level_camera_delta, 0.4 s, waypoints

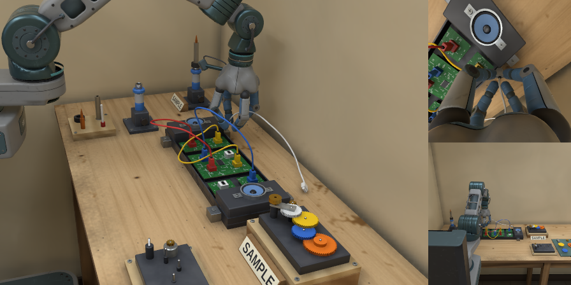R 62 518 1155, -6 100 3, 93 5 36, 19, tips 0 -21 157, 22 0 157, 0 17 156, -15 0 156. Base. Camera 1359, 1 45 90, 100 -3 0

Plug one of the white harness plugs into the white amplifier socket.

R502499499503500506498t500501500i497500499m500500500r500500500
